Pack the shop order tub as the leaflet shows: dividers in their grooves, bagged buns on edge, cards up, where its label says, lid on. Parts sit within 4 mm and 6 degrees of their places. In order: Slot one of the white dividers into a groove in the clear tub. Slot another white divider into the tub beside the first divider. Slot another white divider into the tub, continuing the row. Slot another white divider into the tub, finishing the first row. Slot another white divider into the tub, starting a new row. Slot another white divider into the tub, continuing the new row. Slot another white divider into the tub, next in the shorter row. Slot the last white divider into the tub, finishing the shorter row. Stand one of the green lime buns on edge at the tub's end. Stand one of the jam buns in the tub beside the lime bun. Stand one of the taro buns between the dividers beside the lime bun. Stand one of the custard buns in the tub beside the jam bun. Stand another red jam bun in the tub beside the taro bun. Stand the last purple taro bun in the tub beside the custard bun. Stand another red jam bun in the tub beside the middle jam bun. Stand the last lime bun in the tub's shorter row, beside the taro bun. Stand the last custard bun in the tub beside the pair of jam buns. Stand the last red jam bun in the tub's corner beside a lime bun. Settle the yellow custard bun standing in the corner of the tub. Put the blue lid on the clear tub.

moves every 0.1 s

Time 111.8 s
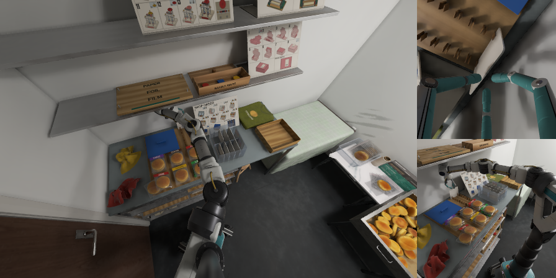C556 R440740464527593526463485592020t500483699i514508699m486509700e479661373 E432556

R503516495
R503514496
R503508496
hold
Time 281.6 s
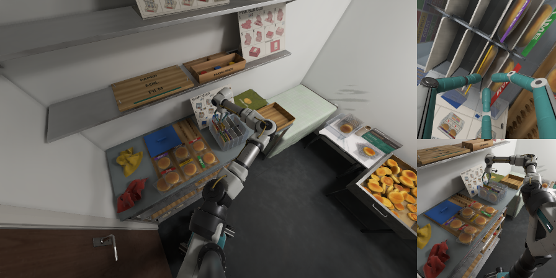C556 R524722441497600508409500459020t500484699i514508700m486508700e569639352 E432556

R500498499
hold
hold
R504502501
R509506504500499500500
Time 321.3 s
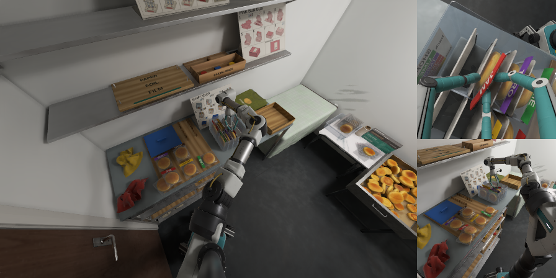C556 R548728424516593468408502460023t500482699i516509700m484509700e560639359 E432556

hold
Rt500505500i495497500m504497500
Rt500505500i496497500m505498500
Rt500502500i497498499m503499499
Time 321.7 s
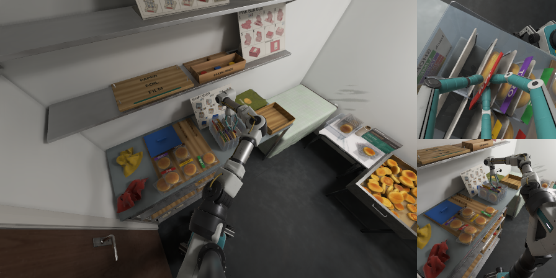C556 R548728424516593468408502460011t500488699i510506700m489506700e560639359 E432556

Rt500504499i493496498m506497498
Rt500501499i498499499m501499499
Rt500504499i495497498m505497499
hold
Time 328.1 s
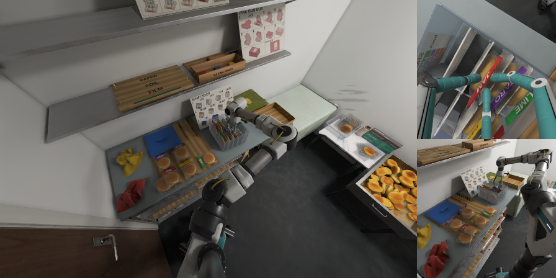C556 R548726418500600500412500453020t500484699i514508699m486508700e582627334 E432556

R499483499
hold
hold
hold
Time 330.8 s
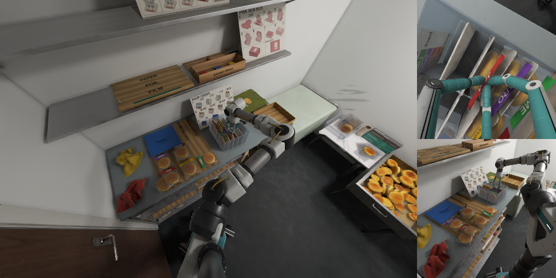C556 R547730419500600500410500457003t500491699i506504699m495504699e581629336 E432556

R500493499
R501491498
R502490498500499500500
R502490497
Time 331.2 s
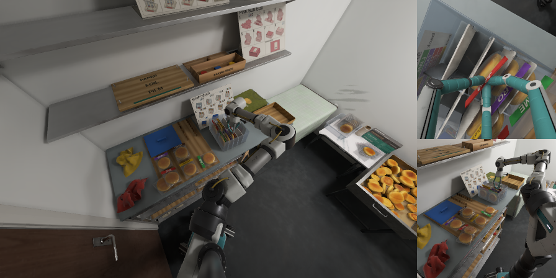C556 R547728419500600500410500457003t500491699i506504699m495503699e581628336 E432556

R503492497500498500500
R503494497
R503497497500498500500
hold
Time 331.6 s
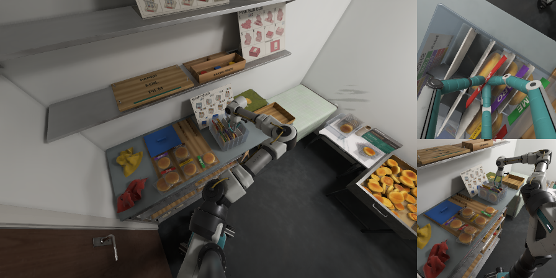C556 R549726418500600500411500455003t500491699i506504699m495503699e582628334 E432556

hold
R500498499
hold
hold
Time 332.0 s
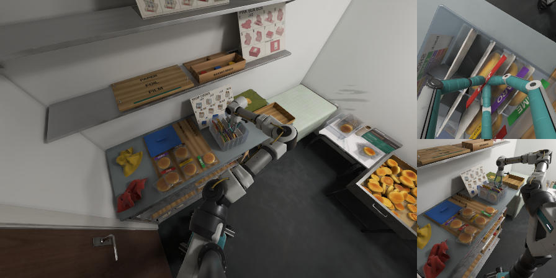C556 R549726418500600500411500454003t500491699i506504699m495503699e582628334 E432556

hold
hold
hold
hold
hold
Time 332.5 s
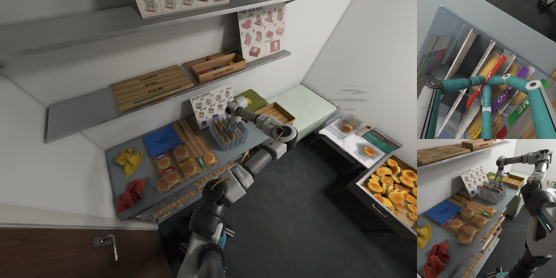C556 R549726418500600500411500454003t500491699i506504699m495503699e582628334 E432556

hold
hold
hold
hold
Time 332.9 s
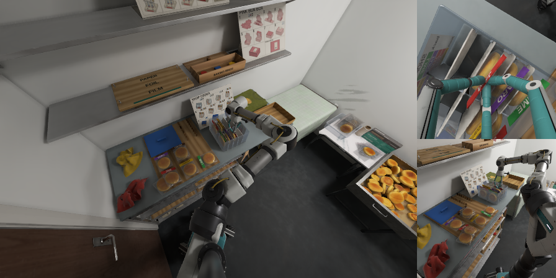C556 R549726418500600500411500454003t500491699i506504699m495503699e582628334 E432556

hold
hold
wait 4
R499501499500497500500
R499503499500495500500
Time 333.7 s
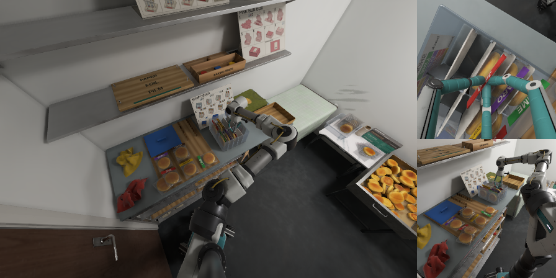C556 R549726418500600500411500454002t500491699i506504699m495503699e582628334 E432556

R499505499500495500500
R498505499
R497505498
R496504498
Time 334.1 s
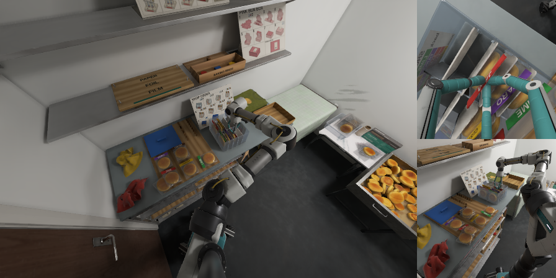C556 R549728418500600500414500450002t500491699i506504699m495503699e582629335 E432556

R496503498
R497501498
R498500498
hold
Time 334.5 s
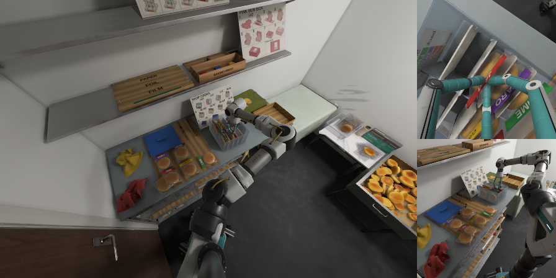C556 R548729418500600500413500450002t500491699i506504699m495503699e582629335 E432556

hold
hold
Rt500499500i501499500m499500500
Rt500496500i505502500m495503500
Rt500493501i508504501m492504501
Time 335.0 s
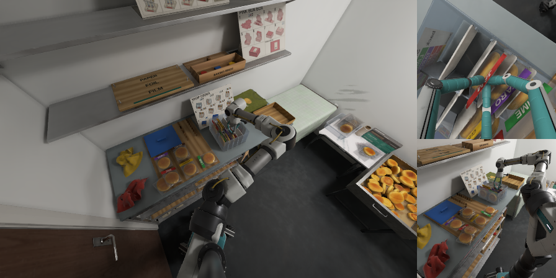C556 R548729418500600500414500450004t500490699i506504699m494504699e582629335 E432556

Rm493504501
Rt500497500
Rm498501500
hold
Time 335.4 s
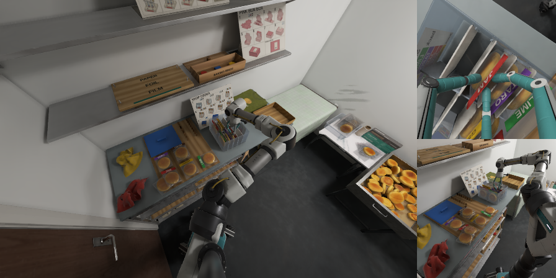C556 R548729418500600500414500450019t500484699i514508700m486508700e582629335 E432556

hold
hold
hold
R499497499
R499494499
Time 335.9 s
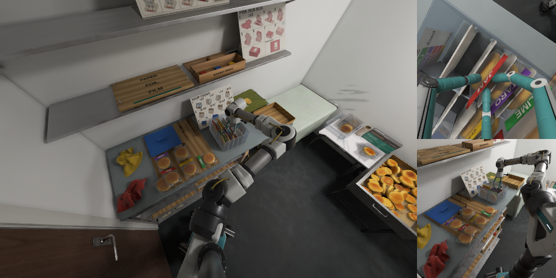C556 R548729418500600500414500450019t500484699i514508700m486508700e582629335 E432556

R499489498
R500485498
R499482498
R499481499
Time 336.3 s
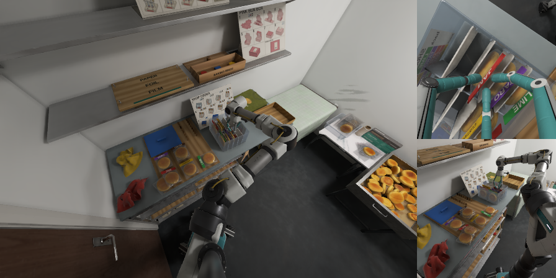C556 R548725418500600500414500450019t500484699i514508700m486508700e582628334 E432556

R499486499
hold
R500496499
R500498499
hold
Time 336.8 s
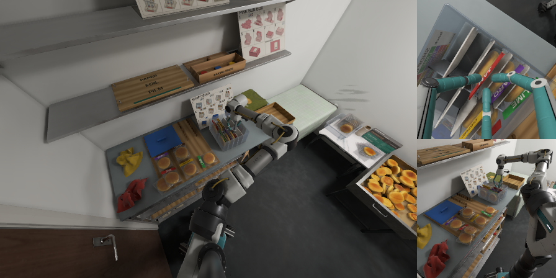C556 R548722418500600500414500450019t500484699i514508700m486508700e582627334 E432556

hold
Re500509505
Re504517503
Re506525503
Re506529504
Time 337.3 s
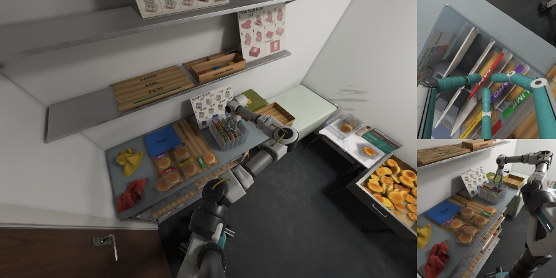C556 R548722418500600500413500450019t500484699i514508700m486508700e584631333 E432556

Re505531505
hold
hold
hold
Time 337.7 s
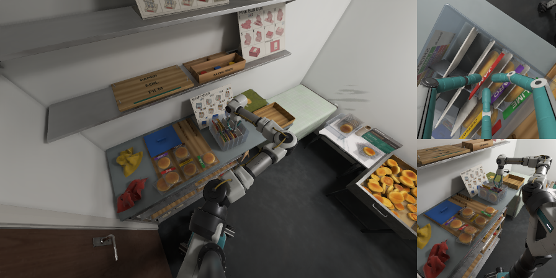C556 R548722418500600500413500450020t500484699i514508700m486508700e586638333 E432556

hold
R496488498t500498500i502501500m498501500
R490480498501502500500t500492500i507504500m493504500
R475478496501506500500t500487500i512506500m489507500
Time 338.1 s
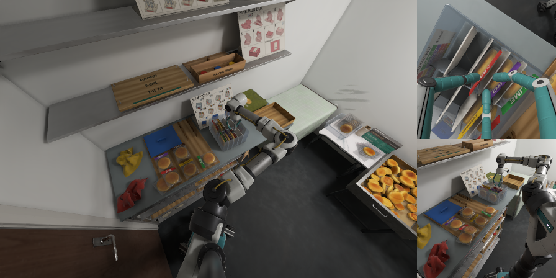C556 R546718418500600500413500451030t500478699i518511700m482511700e585637333 E432556

R459484493500509500500t500484500i515508500m486508500
R445493492500513500500t500483500i515509500m485509500e484502522
R437500491500515500500t500483500i515509500m485509500e481505526
R433503490500516500500t500484500i514508500m485508500e478507529
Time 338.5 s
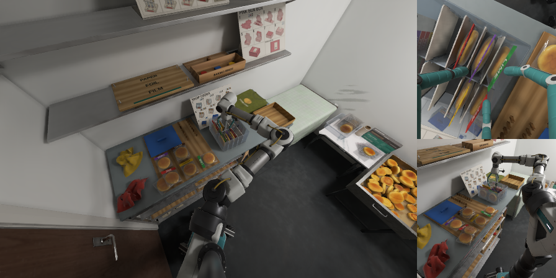C556 R528716416501600500406501465074t500456699i537521700m463522700e582637338 E432556

R432504489500516500500
R432505489500516500500
R432506488500517500500i502501500
R433507487500517500500
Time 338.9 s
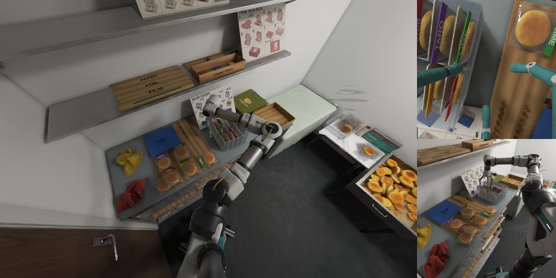C556 R505718412501600500401501484089t500449699i544525700m455525700e574639348 E432556

R433507486500517501500
R434508485500518501500
R434509484500519501500
R434511483500519500500
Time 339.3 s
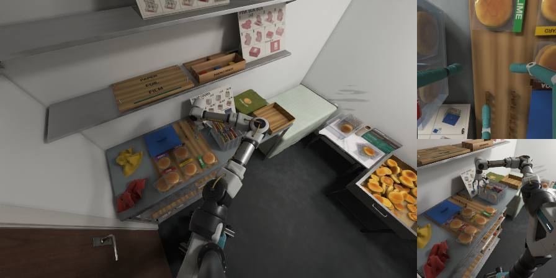C556 R482722408501600500400501505090t500449699i544525700m455525700e562642358 E432556

R434512482500519500500
R435512481500520500500
R436513480500521501500
R437514478500521501500
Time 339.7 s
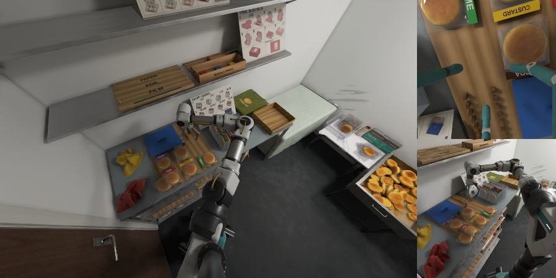C556 R460727402501600499404501529090t500449699i544525700m455525700e547650368 E432556

R438515477500521501500
R439516476500522500500
R439517476501522500500
R439518474501522500500e448523510
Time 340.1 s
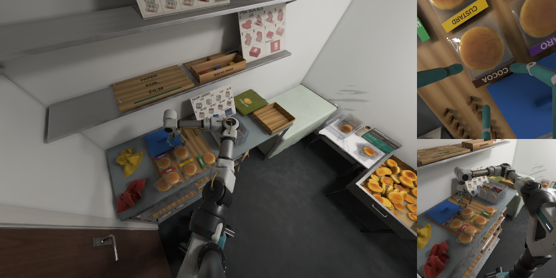C556 R439733394502600499415502552090t500449699i544525700m455525700e530659374 E432556

R440518474501523501500
R441518473501523501500
R442519473500523501500
R443520472500523501500
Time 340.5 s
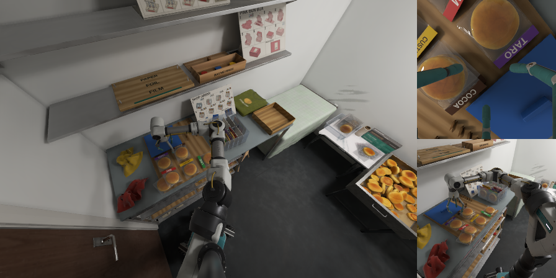C556 R419740386501600499432502573090t500449699i544525700m455525700e512667376 E432556

R446519474500522501500
R456515477501518501500
R466511483501514500500
R481506489
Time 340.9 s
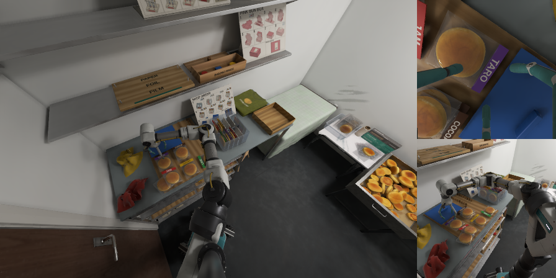C556 R404745379501600499449501586090t500449699i544525700m455525700e497673374 E432556

hold
R499500498500501501500
hold
hold
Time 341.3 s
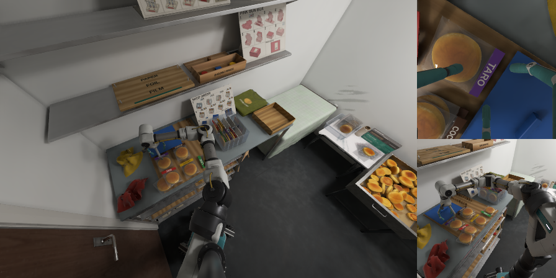C556 R403746379501600499450501587090t500449699i544525700m455525700e494674374 E432556

R500498498
hold
hold
R501498498
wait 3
R501507498503500501500
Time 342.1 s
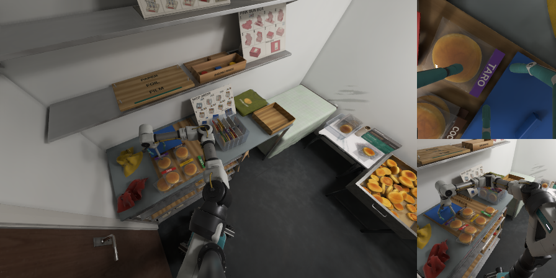C556 R403746379500600499450501587090t500449699i544525700m455525700e495674374 E432556

R501514498505500502500
R502519498505500502500
R502517499
R501513498498501499500
